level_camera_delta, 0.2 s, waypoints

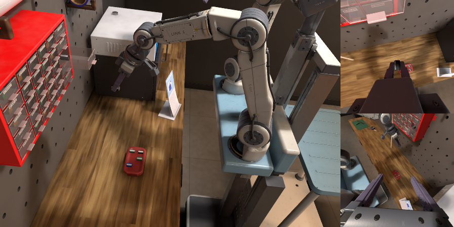R 139 352 1106, -45 73 -52, -75 1 66, 80. L -135 589 797, -42 89 14, 22 -5 97, 17. Camera 1129, 7 66 75, 99 -10 0

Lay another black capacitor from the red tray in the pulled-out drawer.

R500500500 L492428496504493502495
